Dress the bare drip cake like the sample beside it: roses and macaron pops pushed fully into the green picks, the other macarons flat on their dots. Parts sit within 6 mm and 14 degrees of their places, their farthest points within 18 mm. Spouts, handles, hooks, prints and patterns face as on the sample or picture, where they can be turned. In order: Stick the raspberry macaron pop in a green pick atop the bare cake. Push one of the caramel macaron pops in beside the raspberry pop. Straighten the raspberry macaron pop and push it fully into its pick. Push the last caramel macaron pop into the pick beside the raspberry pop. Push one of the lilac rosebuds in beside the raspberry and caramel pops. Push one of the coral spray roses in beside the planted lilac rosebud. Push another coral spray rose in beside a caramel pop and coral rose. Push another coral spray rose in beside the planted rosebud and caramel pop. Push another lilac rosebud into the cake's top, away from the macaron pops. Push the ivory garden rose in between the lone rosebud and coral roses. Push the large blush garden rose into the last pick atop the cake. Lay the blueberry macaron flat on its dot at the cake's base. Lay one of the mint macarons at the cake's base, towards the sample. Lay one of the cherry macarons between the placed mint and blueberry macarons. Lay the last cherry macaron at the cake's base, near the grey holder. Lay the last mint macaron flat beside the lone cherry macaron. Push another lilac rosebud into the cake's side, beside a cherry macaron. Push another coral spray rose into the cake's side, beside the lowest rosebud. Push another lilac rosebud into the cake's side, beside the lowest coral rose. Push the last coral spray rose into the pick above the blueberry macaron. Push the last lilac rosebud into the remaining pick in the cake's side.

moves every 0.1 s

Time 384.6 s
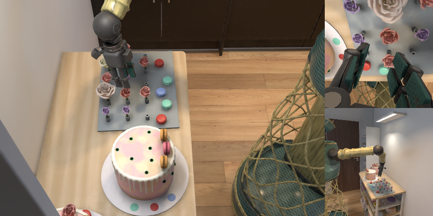C553 R469750468517598494528501596044e517634559

R482511545501481500500
R482513544501481500500
R484516539501483500500e506513511
R488521532501484501500
R493522521500488501500
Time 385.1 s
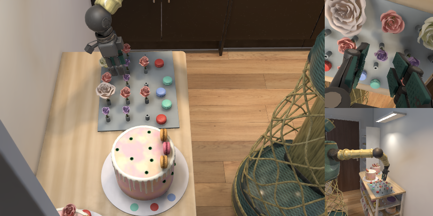C553 R461759489518598501496500600044e521641566

R498518508
R501511500501499500500
R502504498
hold
hold
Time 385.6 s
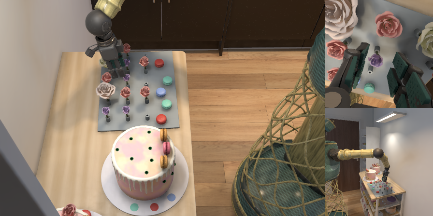C553 R460764490518598501493500600044e519642564

hold
hold
hold
R501499499
hold
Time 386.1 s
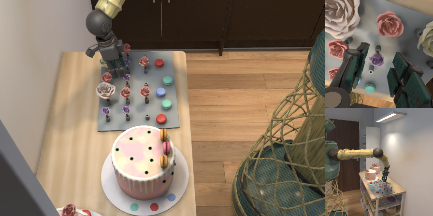C553 R461763490518598502493500600044e519642564

hold
hold
R502506500
R505514500
R507523500
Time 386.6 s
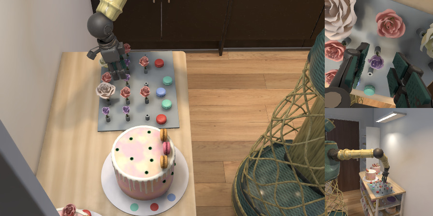C553 R462768490518598501493500600044e519642563

R507528500
R505523500
R503514499e497507497
R502506500e500505501
hold
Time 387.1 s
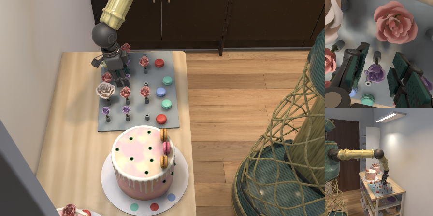C553 R464777491518598502493500600044e516645560

hold
R500499498499500500491
hold
hold
R501499500
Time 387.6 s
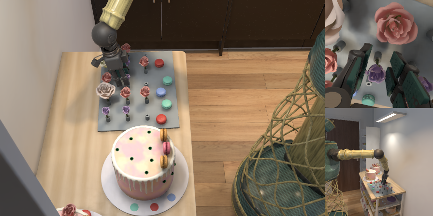C553 R463777490518598501493501600035e516645560

R501499500
hold
R501499499500500500497
hold
R501500499
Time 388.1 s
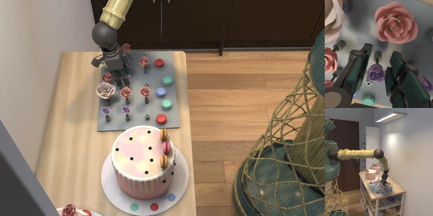C553 R464777490518598501493501600033e516645560

hold
R500500500
hold
hold
hold
R501495499
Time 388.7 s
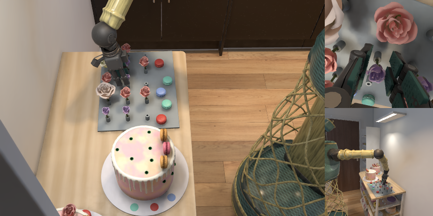C553 R463777490518598501493501600032e516645560

R500489499
R500483499
R500481500
R499479500
R499478499
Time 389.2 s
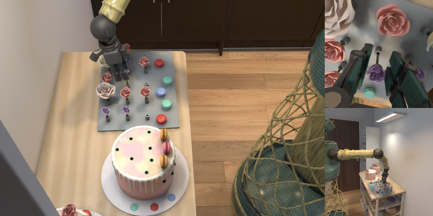C553 R463768490518598500493501600032e519643564

R500472498
R502467495501500500500
R505462484e505494505
R508460471500500501500
R510467460500501501500
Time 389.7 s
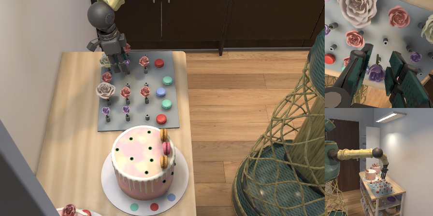C553 R464752486518598501494500600032e523640568

R513475453
R515482449
R515485447500500501500e482481467
R515486448500501501500e483484467
R514487448e484484466
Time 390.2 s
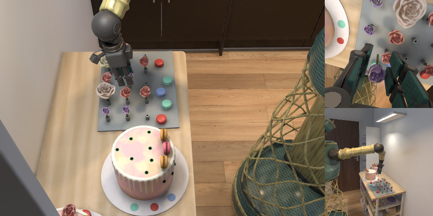C553 R472740457516599501495500600032e514628551

R513488449e485483464
R513488450499501501500e486485462
R512488451e487486461
R514488450e488486460
R514487448500501501500e489487459
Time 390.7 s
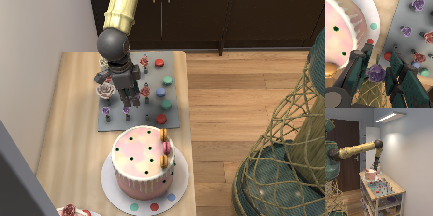C553 R479734430515599501496500600032e506619529

R515487448
R514487449
R513488450499500501500
R513489450e495492458
R514491449499501501500e496495458
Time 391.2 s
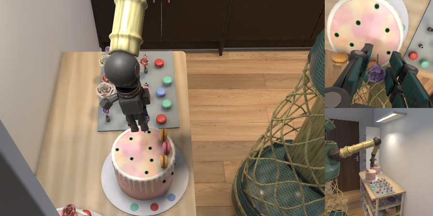C553 R487728402513599501497500600032e502612505

R513500455e496499460
R510509465e496503465
R505514481e497505478
R501514495e497507491
R500508501e498505499
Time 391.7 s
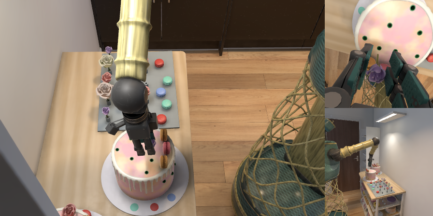C553 R491732386513599501498500600032e500613489

R500502501e499502501
Re500501501
hold
hold
hold
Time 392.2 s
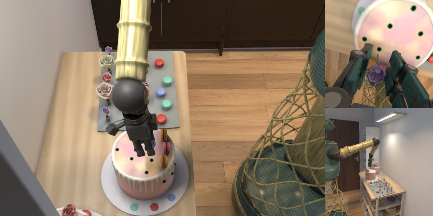C553 R491733386512599500498500600032e500614489

R500500501
R500500502
hold
hold
hold
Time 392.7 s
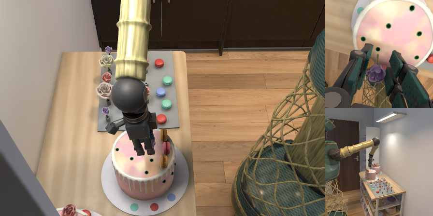C553 R491733387512599500498500600032e500614490

R501507499501501501500
R502514498502501502500
R502516498
R501515499
R501513501
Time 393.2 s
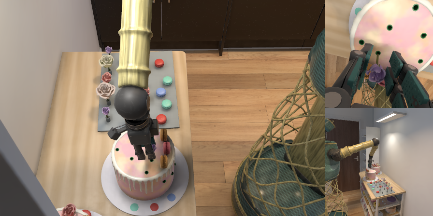C553 R492739386511599502499498600032e500615486

R500510501
R500507499e498506498
R501505499e498506500
R501504500
hold
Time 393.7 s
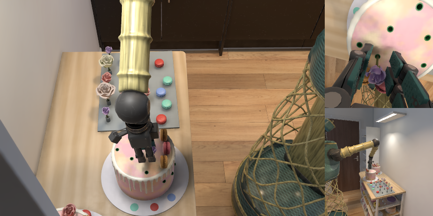C553 R492743387511599502499498600032e499618485

hold
hold
hold
hold
R501500499
hold
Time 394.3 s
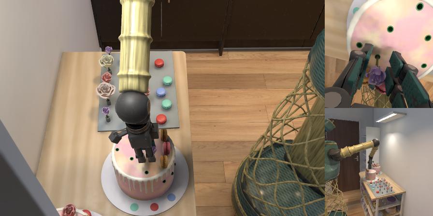C553 R492743387511599502499499600032e499618485

hold
hold
R500500499500500500504
hold
hold
hold
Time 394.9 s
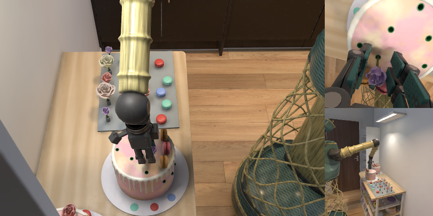C553 R492743386511599502499498600036e499618485

R501493500500503501500
R500483500500509504500
R501479500500512505500
R504484500500511505500
R506490501500510505500
